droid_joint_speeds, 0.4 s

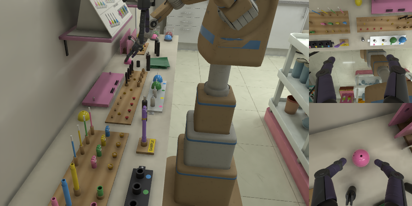R joints 74 41 -122 63 -23 -18 -134, 542 -460 39, 51 -18 -84, -34 -94 0, 71, tips 0 -44 146, 0 43 147. L joints 135 29 -107 110 -83 38 -102, 342 224 409, 0 0 -100, 0 -100 0, 126, tips 0 75 146, 0 -74 147. Torso joints 625. Base. Camera 209 1149 677, 8 -85 -52, -99 -11 3

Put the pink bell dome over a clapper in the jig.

[-0.18, -0.21, 0.00, -0.48, 0.10, 0.23, -0.04, 0.49, 0.000, 0.013, 0.000, 0.000, -0.013, 0.000, 0.00, 0.00, 0.00, 0.00, 0.00, 0.00, 0.00, 0.00, 0.000, 0.000, 0.000, 0.000, 0.000, 0.000, 0.000, 0.000, 0.000, 0.000]
